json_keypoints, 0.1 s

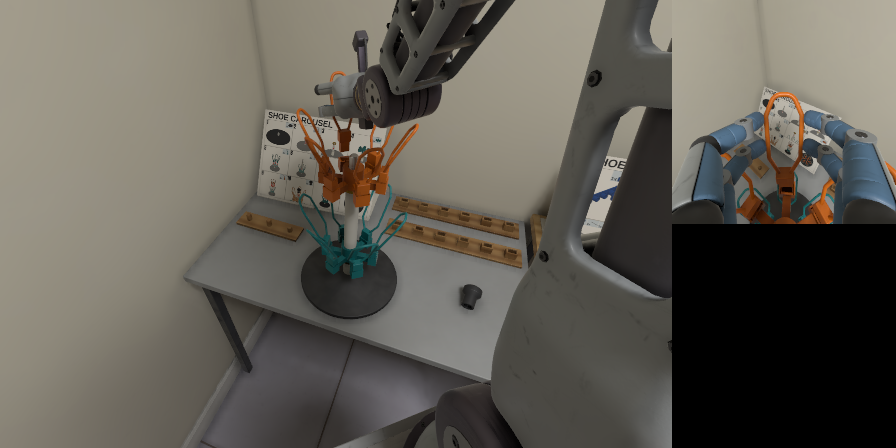R 839 -50 441, 92 -2 -39, -2 -100 1, 42, tips 18 -29 146, 18 30 146, -18 29 146, -18 -29 146. Base. Head -19 44. Camera 252 163 698, 68 -23 -69, -32 -95 0
{"arm": {"points": [728.7, -47.5, 487.7, 839.7, -18.9, 440.6, 838.6, -81.1, 441.4], "thumb": [18.3, -28.7, 146.4], "index": [18.4, 29.6, 146.3], "middle": [-18.4, 29.3, 146.4], "ring": [-18.4, -29.0, 146.5]}, "base": [0.0, 0.0, 0.000], "head": [-0.330, 0.768]}

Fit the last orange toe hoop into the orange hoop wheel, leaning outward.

{"arm": {"points": [728.9, -48.2, 479.4, 839.4, -26.1, 431.8, 838.8, -73.7, 432.1], "thumb": [18.3, -25.7, 145.8], "index": [18.4, 25.3, 145.5], "middle": [-18.4, 24.1, 145.1], "ring": [-18.4, -24.3, 145.7]}, "base": [-0.1, -0.1, 0.000]}
